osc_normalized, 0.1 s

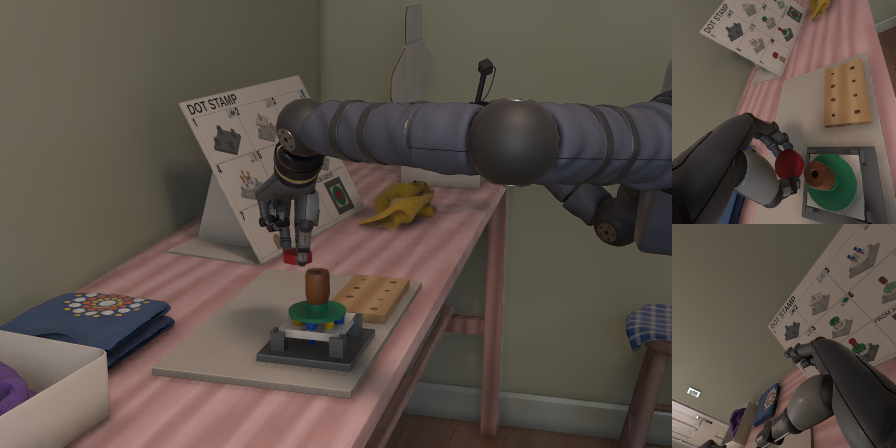R 596 -227 260, 14 99 6, 99 -14 -3, 96, tips 15 -12 123, 21 106 124, 4 106 125, -13 107 122, -28 104 102. L 552 327 153, 1 0 -100, -64 77 -1, 32, tips 15 -24 124, 25 -70 125, 5 -71 125, -10 -42 56, -22 -42 51. Base. Camera -49 1543 562, 39 -88 -26, -91 -41 0

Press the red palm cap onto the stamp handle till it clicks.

[0.000, 0.000, 0.000, 0.000, 0.000, 0.000, -1.00, 0.000, 0.000, 0.000, 0.000, 0.000, 0.000, 0.000, 0.000, 0.000, 0.000, 0.000, 0.000, 0.000, 0.000, 0.000, -0.042, 0.002, -0.018, 0.000, 0.000, 0.000, 0.64, 0.000, 0.000, 0.000, 0.000, 0.000, 0.000, 0.000, 0.000, 0.000, 0.000, 0.000, 0.000, 0.000, 0.000, 0.000, 0.000, 0.000, 0.000]
